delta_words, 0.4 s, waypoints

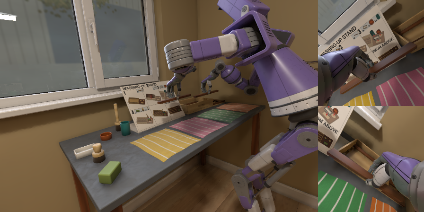R 356 178 1195, 0 100 0, -66 1 75, 19, tips 15 28 124, 21 63 125, 4 62 125, -13 61 121. L 90 156 955, 0 100 0, 66 0 -75, 19, tips 15 -28 124, 21 -63 125, 4 -63 125, -12 -62 122. Base. Camera 329, -2 21 98, 100 8 0

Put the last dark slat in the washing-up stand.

R left 74 down 23 away 76 tipnear 3 cw 4 tipright 2 close 14t498517495i500493498m500494498r501496498 L right 0 close 14t501483495i499510497m501505498r500502500 B500500500
